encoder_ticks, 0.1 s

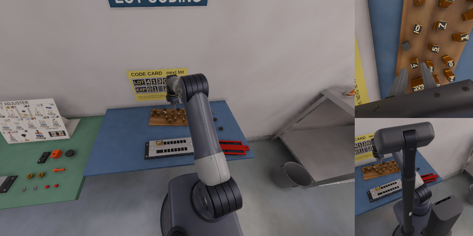R joints -10 60 52 0 68 80, 652 109 77, 0 0 -100, -94 -34 0, 30. Torso joints 542. Base. Head -6 50. Camera 18 146 713, 63 -7 -77, -11 -99 0
1931,2732,2636,2051,2825,2958,30,542,0,0,2048,1977,2621

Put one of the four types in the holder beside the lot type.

1930,2756,2644,2051,2794,2976,30,542,0,0,2048,1977,2621
